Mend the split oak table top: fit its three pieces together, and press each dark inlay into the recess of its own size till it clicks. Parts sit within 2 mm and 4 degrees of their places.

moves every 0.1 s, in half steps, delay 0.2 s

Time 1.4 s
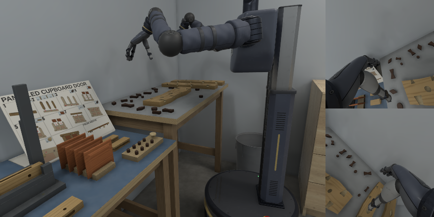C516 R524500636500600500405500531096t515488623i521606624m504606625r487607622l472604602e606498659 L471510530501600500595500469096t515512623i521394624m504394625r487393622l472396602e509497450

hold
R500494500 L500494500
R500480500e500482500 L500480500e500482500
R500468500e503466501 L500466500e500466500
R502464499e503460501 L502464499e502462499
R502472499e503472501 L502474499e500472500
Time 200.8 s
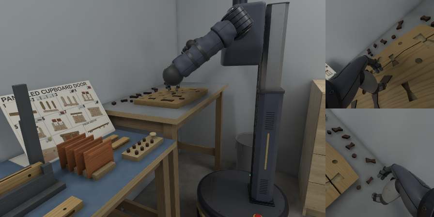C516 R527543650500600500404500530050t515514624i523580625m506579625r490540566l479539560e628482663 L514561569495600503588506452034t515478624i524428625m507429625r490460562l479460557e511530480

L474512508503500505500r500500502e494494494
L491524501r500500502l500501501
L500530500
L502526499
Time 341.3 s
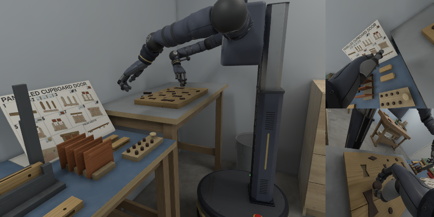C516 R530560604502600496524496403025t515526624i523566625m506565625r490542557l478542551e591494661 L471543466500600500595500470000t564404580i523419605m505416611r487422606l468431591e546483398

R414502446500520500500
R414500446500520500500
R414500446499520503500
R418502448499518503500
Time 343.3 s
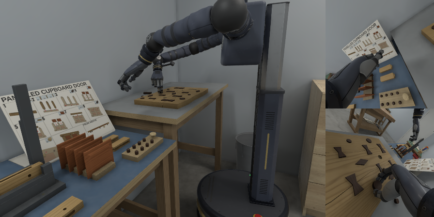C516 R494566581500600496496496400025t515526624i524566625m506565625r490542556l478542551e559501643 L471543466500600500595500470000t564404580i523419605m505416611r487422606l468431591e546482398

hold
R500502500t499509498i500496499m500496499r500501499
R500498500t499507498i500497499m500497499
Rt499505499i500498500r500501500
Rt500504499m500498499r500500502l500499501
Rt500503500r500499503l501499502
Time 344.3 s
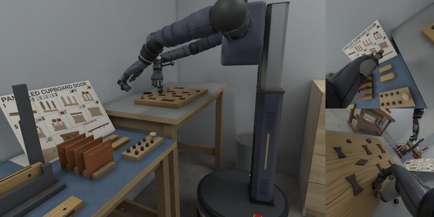C516 R494565581500600496496496400027t514524624i524566626m506566626r490542559l479540554e559501643 L471543466500600500595500470000t564404580i523419605m505416611r487422606l468431591e546482398

Rt500498500i500502500m500502500
Rt500497500i500504500m500504500r500501499
Rt500496500i500505500m500504500
Rt500498500i500505500m500505500r500500502l500500502
Rl500499504
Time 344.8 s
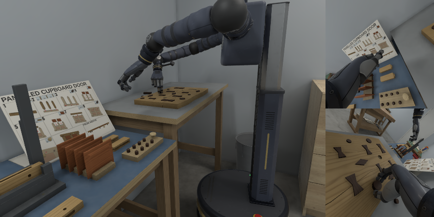C516 R494565581500600496496496400031t514522624i524568626m506568626r490542558l478540552e559501643 L470543466500600500595500470000t564404580i523419605m505416611r487422606l468431591e546482398

Rt501500500r500497504l500499503
Rr500497504
Rl501500502
Rr500500502
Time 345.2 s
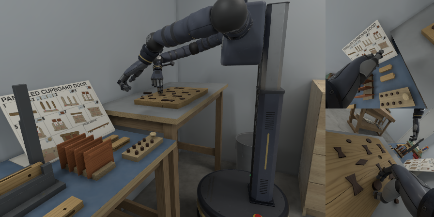C516 R494565581500600496496496400038t514520624i524573626m507573626r490541560l478540556e559501643 L471543466500600500595500470000t564404580i523419605m505416611r487422606l468431591e546482398

Rr500500502
Rl500500502
Rr500501501
Rr500501501
R500496500r500501501
R500490500
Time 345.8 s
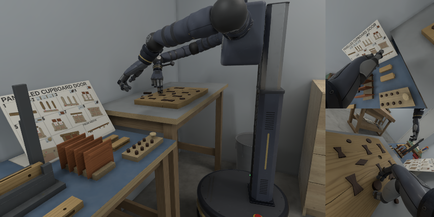C516 R494565581500600496496496400038t515520624i524573626m507573626r490539565l478539559e559501643 L470543466500600500595500470000t564404580i523419605m505416611r487422606l468431591e546482398

R500484500
R501480502
R502472506509500499500
R504464509519500500500e492456505
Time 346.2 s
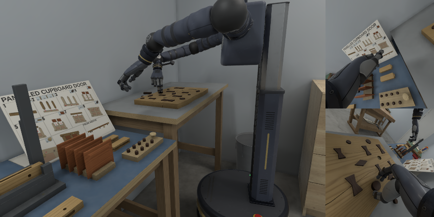C516 R494563581500600496496496400038t515520624i524573626m507573626r490540566l478539559e560501644 L470543466500600500595500470000t564404580i523419605m505416611r487422606l468431591e546482398

R509466525528500499500
R512474540532500498500
R513484542532500498500
R510492534531500499500
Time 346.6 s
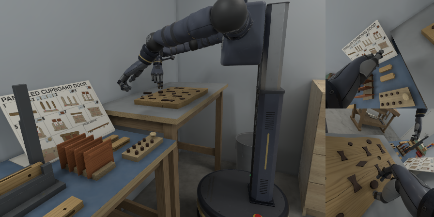C516 R495557585500600509496509400038t515520624i524573626m507573626r490540566l478539559e559493645 L470543466500600500595500470000t564404580i523419605m505416611r487422606l468431591e546482398

R505496518519500500500
hold
R500500500
hold
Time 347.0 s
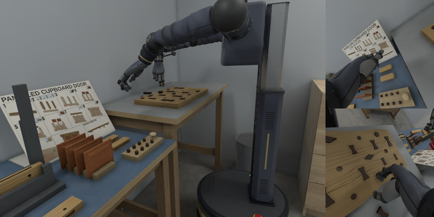C516 R497554593501596529496529404038t515520624i524573626m507573626r490540566l478539559e558487645 L471543466500600500595500470000t564404580i523419605m505416611r487422606l468431591e546482398

Ri499500500
Rt515508500i500510500m500505501r500500502
Rt540526493i502533496m500526503r499500517l501499506
Rt550546478i503555483m499550497r496527548l497508530
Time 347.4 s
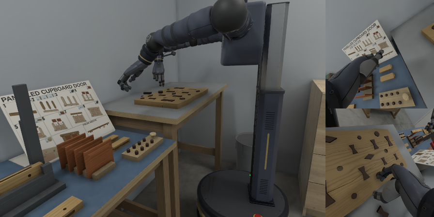C516 R497554593501596529496529404038t516521624i524574626m507573626r490540566l478539559e558487645 L471543466500600500595500470000t564404580i523419605m505416611r487422606l468431591e546482398

Rt535559462i502552476m498563482r493579545l487542544
Rt501560456i500531481m498547478r494597514l479576522
Rt488538471i500512490m499524483r496574483l483569497
Rt489517487i500506493m499512488r500526485l492532489
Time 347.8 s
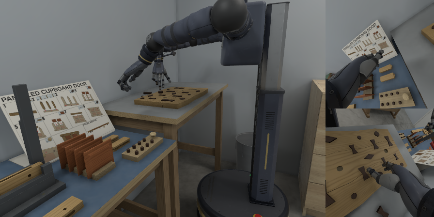C516 R497554593501596529496529404044t572575596i527633607m505635618r485592622l469563602e558487645 L470543466500600500595500470000t564404580i523419605m505416611r487422606l468431591e546482398

Rt494504498i499496502m500503497l499509493
Rt501499501i498473512m500483510r501488507l501500499
Rt503496503i497452510m500454516r502468511l504487506
Rt506494504i498454500m500444505r503451505l508466507
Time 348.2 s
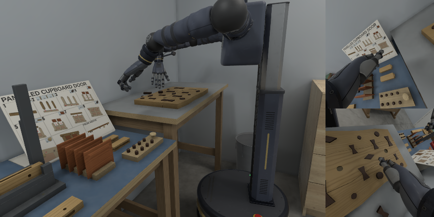C516 R497554593501596529496529404026t558602575i526636603m504650605r483638605l458615592e558487645 L470543466500600500595500470000t564404580i523419605m505416611r487422606l468431591e546482398

Ri499470492m500457495r503455495l508459499
Rr501476493
Rm500492496r500492496
Rr500497498l501496497
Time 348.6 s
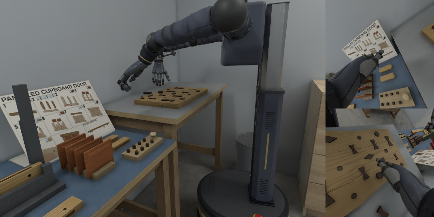C516 R497554593501596529496529404000t564597579i523583606m505589613r487583609l467576596e558487645 L470543466500600500595500470000t564404580i523419605m505416611r487422606l468431591e546482398

R500504500
R502524499
R502542499
R500542500
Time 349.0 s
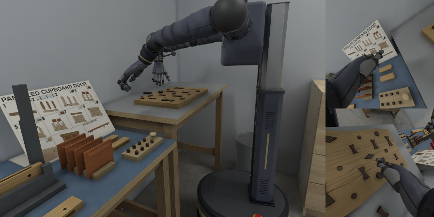C516 R497555593501596529496529404000t564596579i523580605m505584611r487579606l468569592e558487645 L471543466500600500595500470000t564404580i523419605m505416611r487422606l468431591e546482398

R500534500
R501534502e498508497
R501538502
R501544504
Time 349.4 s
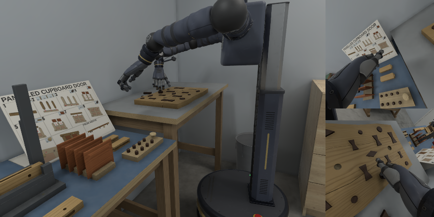C516 R497564593501596529496529404000t564596579i523580605m505584611r487578606l469569592e558491644 L470543466500600500595500470000t564404580i523419605m505416611r487422606l468431591e546482398

R503550508m500502503
R503548512m500505506
R503544515m500507508
Rm500509509
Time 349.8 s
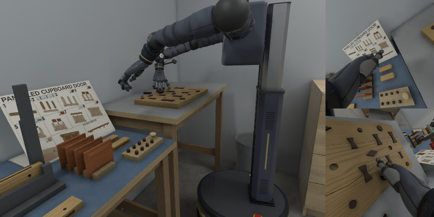C516 R497567591498597525496525403000t564596579i523580605m505578605r487578606l469569592e558493644 L471543466499600500595501470000t564404580i523419605m505416611r487422606l468431591e546482398

Rm499510510
R503542515513502491500m499511510
R501536516513502484500m499513511
R499532517513500477500m499514511
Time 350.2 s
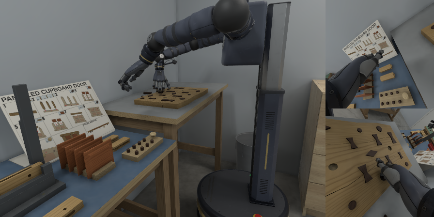C516 R497567591498597523496523403000t564596579i523580605m505578605r487578606l469569592e558494644 L471543466499600500595501470000t564404580i523419605m505416611r487422606l468431591e546482398

R502532513523500487500m499514511
R506528506529500507500
R508534509515500516500m498513507
R508542512499500513500
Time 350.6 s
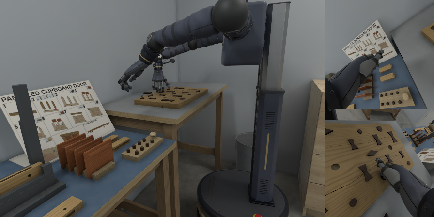C516 R497566592502596529497529404000t564596579i523580605m505580610r487578606l469569592e556493642 L471543466500600500595500470000t564404580i523419605m505416611r487422606l468431591e546482398

R503544515492500498500m498514506
R500542514491500482500m499515506
R498540511507502481500m499515506e477506479
R499540506522502490500m499515506
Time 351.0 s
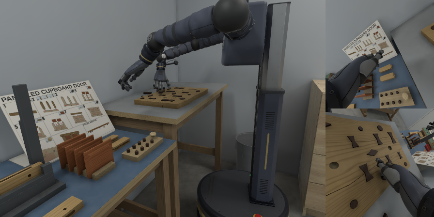C516 R497567592494598521495520402000t564596579i523580605m504581610r487578606l469569592e561495646 L471543466499600500595501470000t564404580i523419605m505416611r487422606l468431591e546482398

R502538506523500495500
Rm498516507
hold
Rm498517507
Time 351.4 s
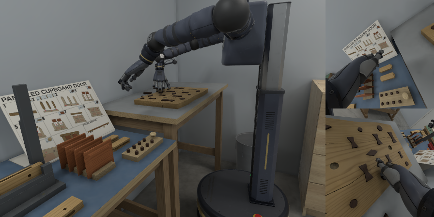C516 R497567592498597524495524403000t564596579i523580605m505581609r487578606l469569592e559494645 L472543466499600500595501470000t564404580i523419605m505416611r487422606l468431591e546482398

R503538508512502492500
R502526511504502492500
R502508511493500493500
R501482509482500495500
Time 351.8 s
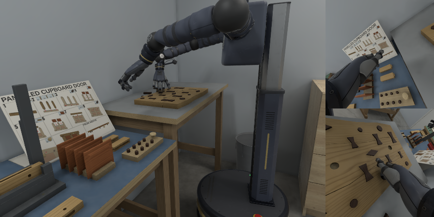C516 R497567592498597523495523403000t564596579i523580605m505582609r487578606l469569592e559494645 L471543466499600500595501470000t564404580i523419605m505416611r487422606l468431591e546482398

R502462506475500498500
R502456503477500501500m500500499
R501464502484500501500m501491497
R500482500492500498500m502489497
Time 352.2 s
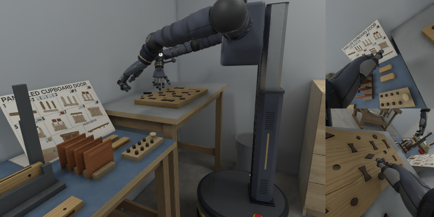C516 R497562593500600506496506400000t564596579i523580605m503597616r487578606l469569592e563496648 L470543466500600500595500470000t564404580i523419605m505416611r487422606l468431591e546483398

R499496503497500499500m501492497
hold
hold
Rm500499499
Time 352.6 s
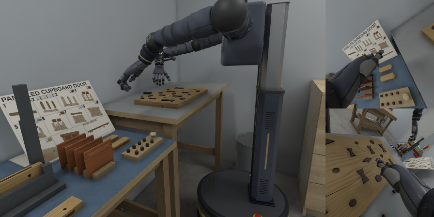C516 R497558593500600500496500400000t564596579i523580605m505585612r487578606l469569592e565496649 L470543466500600500595500470000t564404580i523419605m505416611r487422606l468431591e546482398

Rt507490506i500503506m500500501r500499499
Rt512463524i500511516m501505506r500489496l500496498
Rt495433539i500519518m501512510r501475487l503484492
Rt458414538i500520511m501517511r503467469l507474480
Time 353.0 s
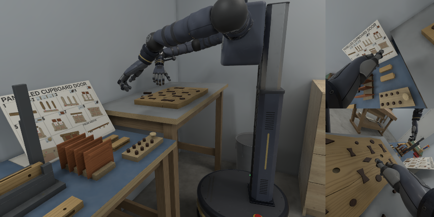C516 R497558593500600500496500400000t568590583i523583610m505585612r487577605l469569591e565496649 L471543466500600500595500470000t564404580i523419605m505416611r487422606l468431591e546482398

Rt443428520i500511503m501515507r503474467l508477476
Rt459457504i500504500r502488477l508487481
Rt483481497l505497490
Rt492494498r500500496l502500494
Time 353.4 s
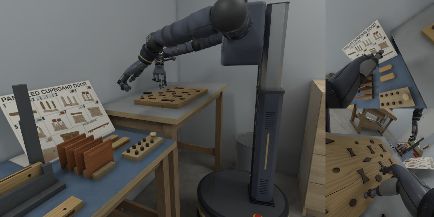C516 R497558593500600500496500400091t529499626i524604625m506605625r490541572l476541569e565496649 L471543466500600500595500470000t564404580i523419605m505416611r487422606l468431591e546482398

R498502501t494506501i500496501m500495501l501500496
R493502504500502500500t496511501i500487501m500487500r500500499
R487502509t498514501i500486501e496494498
R481502515497504499500t499511500i500489500m500488500
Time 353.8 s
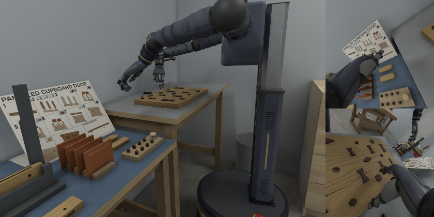C516 R497558593500600500496500400095t516493624i523602625m506603625r490540566l479539560e565496649 L471543466500600500595500470000t564404580i523419605m505416611r487422606l468431591e546482398

R476500518497506499500t500510499i500490499m500488500
R474502519498506501500t500510499i500490499m500488500
R474502519498506501500t500512500i500489500m500488500
R474502519498506501500t500512500i500488500m500488500
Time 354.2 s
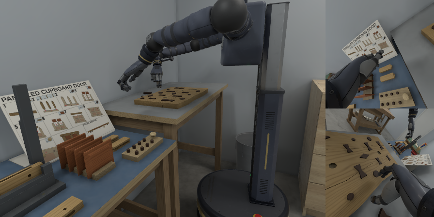C516 R492559597500600498492498400062t515508624i523585625m506586625r490540566l479539560e563496648 L470543466500600500595500470000t564404580i523419605m505416611r487422606l468431591e546483398

R474502519500506500500t500500501i500499500m500499500
R473504518499506498500t501513498i500494499m500494498r500500499l500500499
R473504518498506501500t500501500i500497500m500496500r500500501
R474504519498506501500t500504500r500500501
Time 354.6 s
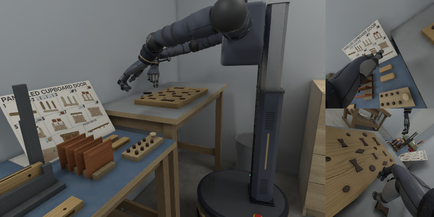C516 R486559601500600498488498401044t515517625i523576625m506576625r490540566l479539560e561497646 L471543466500600500595500470000t564404580i523419605m505416611r487422606l468431591e546482398

R474502519498506501500t501510498i500496499m500496499r500500499
R474502519498506501500t503532489i499485496m500487495r500500497l501501498
R474502519498506501500t500506499i500497500m500497500r500500499l501500500
R473502520498506501500t499487503i500505502m500505502r500500501e482498483
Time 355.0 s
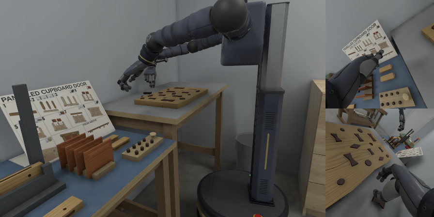C516 R481560605499600496483496402025t516529623i523569624m506569624r490540565l478539559e558498643 L471543466500600500595500470000t564404580i523419605m505416611r487422606l468431591e546482398

R473502520498506501500e479494483
R474502519498506501500l500500501
R476506518500506500500
R478512517500506500500
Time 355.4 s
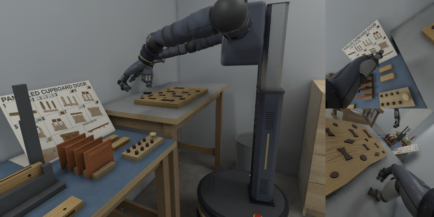C516 R475560609499600494478494403031t515524624i523571625m506570625r490540566l479539559e554498639 L471543466500600500595500470000t564404580i523419605m505416611r487422606l468431591e546482398

R480518513498504501500
R488518508
R497514502
hold
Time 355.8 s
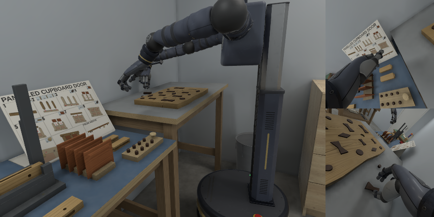C516 R470563613498600493475493403033t515522624i523571625m506571625r490540566l479539559e550500634 L470543466500600500595500470000t564404580i523419605m505416611r487422606l468431591e546483398

hold
hold
R501518502t500509500i500492500m500492500
R500534500500502500500t500512500i500488500m500489500
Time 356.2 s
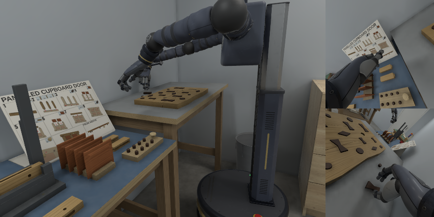C516 R470565613498600493475493403033t515522624i523571625m506571625r490540566l479539559e549501633 L471543466500600500595500470000t564404580i523419605m505416611r487422606l468431591e546483398

R502536499t500508500i500492500m500492500
R500526500t500504499i500498499m500499499
R500516500t500502500i500497500m500498500
Ri500497500m500499500
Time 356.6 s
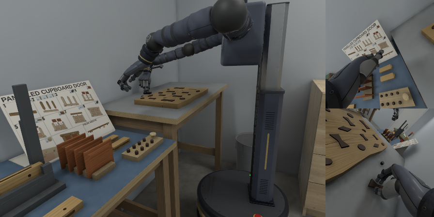C516 R470571613498600493474493404014t515532624i523561626m506561625r490540566l479539559e548504631 L470543466500600500595500470000t564404580i523419605m505416611r487422606l468431591e546483398

Rt500506498i500495499m500496499r500500498l500500498
Rt501508497r500500497l501500497
Rt501509497i499495498m500495498r500500497
Rt501509498r500500497l501501497
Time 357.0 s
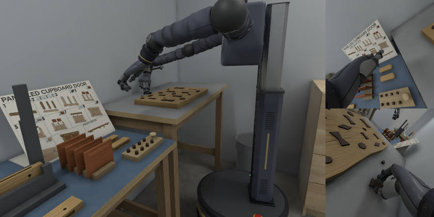C516 R470572613498600493474493404012t515533624i524559625m506561625r490540565l479539558e548505630 L471543466500600500595500470000t564404580i523419605m505416611r487422606l468431591e546483398

Rr500500497
Rm499496499r500500497l500500498
R500496500t501510497r500500497l500500498
R500478500i499495499l500500498
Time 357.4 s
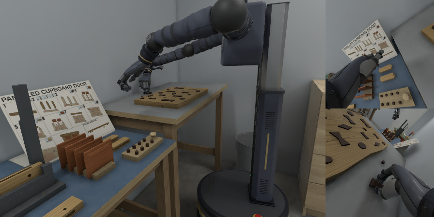C516 R470572613498600493474493404011t515534624i523559625m507560624r490540561l479540555e548505630 L470543466500600500595500470000t564404580i523419605m505416611r487422606l468431591e546483398

R504458499r500501497l500501498
R527454497500502500500t501510497i499494498m500495498l500501498
R551458493500506500500e559470576
R570466490500508500500t501511497i500493498r500501499l500501499e576472579
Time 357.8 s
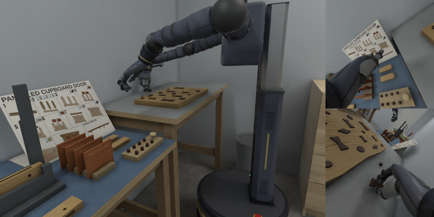C516 R471566612498600493474493404011t515534624i523560626m506560625r490540558l479540552e549503633 L470543466500600500595500470000t564404580i523419605m505416611r487422606l468431591e546483398

R588480485499510498500t501512496m500495498e589482573
R601492482499510498500r499502499e596488566
R604496480500510500500e597488556
R604500480497510499500e592488545
